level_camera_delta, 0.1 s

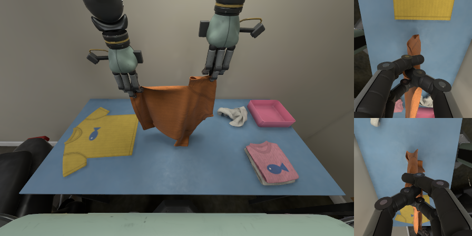R 112 191 360, -1 100 3, -1 3 -100, 0, tips 0 5 139, 23 -8 140, 0 17 150, -23 -9 140. L -153 255 356, 0 100 3, 0 -3 100, 0, tips 0 -5 140, 23 8 140, 0 -17 150, -23 6 142. Base. Head 0 49. Camera 602, 0 75 66, 100 0 0

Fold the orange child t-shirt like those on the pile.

R499490474497500500500t500513490i500500500m500473489r500500500 L499490477497500500500t500486490i500499500m500527489r500502499 B500500500 E501500
